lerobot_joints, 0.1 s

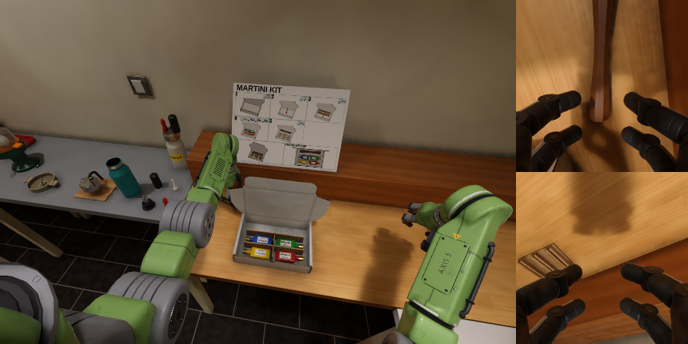R joints 25 -25 78 70 142 115 56, 522 -406 1060, 45 -22 -87, 49 87 3, 34, tips 18 -25 147, 18 25 146, -18 25 146, -18 -25 146. L joints 1 32 39 20 144 110 -51, 649 205 917, 0 1 -100, 97 -26 0, 38, tips 18 27 147, 18 -27 147, -18 -27 147, -18 27 146. Torso joints 779. Base. Camera 114 10 1627, 69 11 -72, 15 -99 0
{"right_j1.pos": 25.1, "right_j2.pos": -24.5, "right_j3.pos": 77.7, "right_j4.pos": 70.4, "right_j5.pos": 141.6, "right_j6.pos": 114.8, "right_j7.pos": 56.3, "right_grip.pos": 27, "right_thumb_x.pos": 18.4, "right_thumb_y.pos": -25.2, "right_thumb_z.pos": 146.6, "right_index_x.pos": 18.4, "right_index_y.pos": 25.0, "right_index_z.pos": 146.4, "right_middle_x.pos": -18.4, "right_middle_y.pos": 24.6, "right_middle_z.pos": 146.4, "right_ring_x.pos": -18.4, "right_ring_y.pos": -24.7, "right_ring_z.pos": 146.2, "left_j1.pos": 0.7, "left_j2.pos": 32.3, "left_j3.pos": 38.5, "left_j4.pos": 19.8, "left_j5.pos": 143.8, "left_j6.pos": 110.2, "left_j7.pos": -51.2, "left_grip.pos": 30, "left_thumb_x.pos": 18.4, "left_thumb_y.pos": 27.1, "left_thumb_z.pos": 146.7, "left_index_x.pos": 18.4, "left_index_y.pos": -27.1, "left_index_z.pos": 146.6, "left_middle_x.pos": -18.4, "left_middle_y.pos": -26.7, "left_middle_z.pos": 146.9, "left_ring_x.pos": -18.4, "left_ring_y.pos": 27.3, "left_ring_z.pos": 146.5, "t1.pos": 779.4, "forward.pos": 0.0, "left.pos": 0.0, "turn_left.pos": 0.0}

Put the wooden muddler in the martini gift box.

{"right_j1.pos": 25.1, "right_j2.pos": -24.5, "right_j3.pos": 77.7, "right_j4.pos": 70.4, "right_j5.pos": 141.6, "right_j6.pos": 114.7, "right_j7.pos": 56.3, "right_grip.pos": 27, "right_thumb_x.pos": 18.4, "right_thumb_y.pos": -25.1, "right_thumb_z.pos": 146.6, "right_index_x.pos": 18.4, "right_index_y.pos": 24.7, "right_index_z.pos": 146.4, "right_middle_x.pos": -18.4, "right_middle_y.pos": 24.6, "right_middle_z.pos": 146.1, "right_ring_x.pos": -18.4, "right_ring_y.pos": -24.6, "right_ring_z.pos": 145.9, "left_j1.pos": 0.8, "left_j2.pos": 32.6, "left_j3.pos": 37.6, "left_j4.pos": 19.9, "left_j5.pos": 144.6, "left_j6.pos": 109.4, "left_j7.pos": -50.9, "left_grip.pos": 30, "left_thumb_x.pos": 18.4, "left_thumb_y.pos": 26.5, "left_thumb_z.pos": 147.0, "left_index_x.pos": 18.4, "left_index_y.pos": -26.7, "left_index_z.pos": 147.0, "left_middle_x.pos": -18.4, "left_middle_y.pos": -27.6, "left_middle_z.pos": 147.0, "left_ring_x.pos": -18.4, "left_ring_y.pos": 27.5, "left_ring_z.pos": 146.4, "t1.pos": 779.4, "forward.pos": 0.0, "left.pos": -0.1, "turn_left.pos": 0.0}
